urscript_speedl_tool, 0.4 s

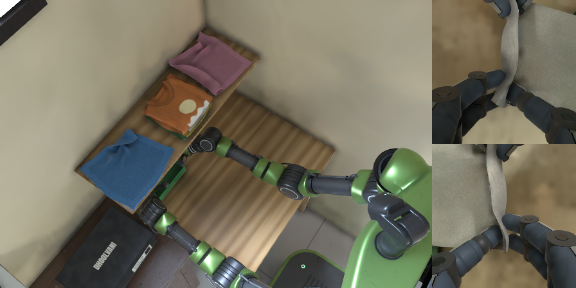R -302 1534 746, -100 1 6, -1 -100 1, 0, tips 0 -9 146, 12 6 148, -12 8 148. L -360 1535 663, -38 1 92, 1 100 0, 0, tips 0 6 145, 12 -7 147, -12 -6 147. Base. Camera 2493, -4 90 44, 100 4 0

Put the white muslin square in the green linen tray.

speedl(in_tool([-0.010, -0.036, 0.016, 0.06, 0.00, 0.02]), a=5) # right
rq_move(255) # right
set_thumb([0.000, 0.000, 0.000]) # right
set_index([0.000, 0.000, 0.000]) # right
set_middle([0.000, 0.000, 0.000]) # right
speedl(in_tool([-0.009, 0.034, 0.018, -0.07, 0.00, -0.03]), a=5) # left
rq_move(255) # left
set_thumb([0.000, 0.000, 0.000]) # left
set_index([0.000, 0.000, 0.000]) # left
set_middle([0.000, 0.000, 0.000]) # left
set_base([0.000, 0.000, 0.000])
